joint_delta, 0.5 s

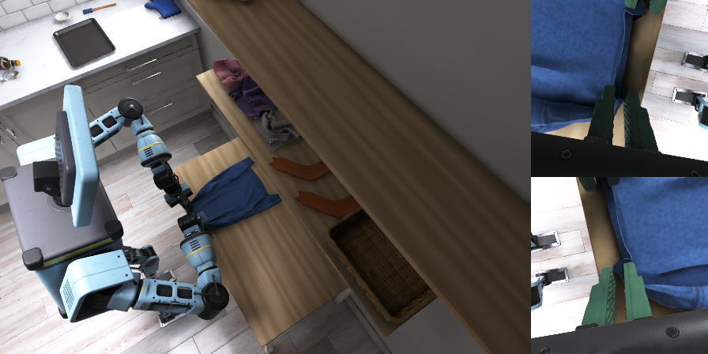R joints 70 34 -86 118 48 -69 -8, 363 -45 829, 15 32 -93, 99 1 17, 11. L joints 98 29 -119 118 51 -50 13, 365 53 828, 17 -30 -94, -98 0 -17, 11. Torso joints 478. Base. Camera 322 -699 2236, 26 43 -87, 85 -53 -1

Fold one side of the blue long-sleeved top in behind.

R519508513543515463520526 L537512500542517486514526 T499 B500500500
